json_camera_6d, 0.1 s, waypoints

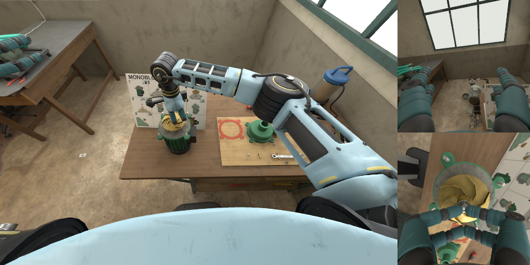R -94 -64 564, 0 54 84, -39 -78 49, 3, tips 19 -9 109, 19 10 109, -19 5 107, -19 -5 107. L -455 -192 295, -12 -80 59, 98 -2 18, 112, tips 19 66 131, 19 -66 131, -19 -66 131, -19 66 131. Base. Camera 675, 0 -54 -84
{"right": {"position": [-0.094, -0.064, 0.564], "rotation": [-0.921, 0.330, -0.210, -0.391, -0.778, 0.492], "gripper": 0.003, "thumb": [0.019, -0.009, 0.109], "index": [0.019, 0.010, 0.109], "middle": [-0.019, 0.005, 0.107], "ring": [-0.019, -0.005, 0.107]}, "left": {"position": [-0.455, -0.192, 0.295], "rotation": [0.132, -0.602, -0.788, 0.984, -0.015, 0.176], "gripper": 0.112, "thumb": [0.019, 0.066, 0.131], "index": [0.019, -0.066, 0.131], "middle": [-0.019, -0.066, 0.131], "ring": [-0.019, 0.066, 0.131]}, "base": [0.000, 0.000, 0.000]}

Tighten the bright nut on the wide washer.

{"right": {"position": [-0.096, -0.049, 0.554], "rotation": [-0.822, -0.482, 0.303, 0.569, -0.692, 0.445], "gripper": 0.000, "thumb": [0.019, 0.005, 0.097], "index": [0.019, -0.010, 0.090], "middle": [-0.019, -0.011, 0.092], "ring": [-0.019, 0.010, 0.092]}, "left": {"position": [-0.455, -0.192, 0.295], "rotation": [0.132, -0.602, -0.788, 0.984, -0.015, 0.177], "gripper": 0.112, "thumb": [0.019, 0.066, 0.131], "index": [0.019, -0.066, 0.131], "middle": [-0.019, -0.066, 0.131], "ring": [-0.019, 0.066, 0.131]}, "base": [0.001, 0.000, 0.000]}
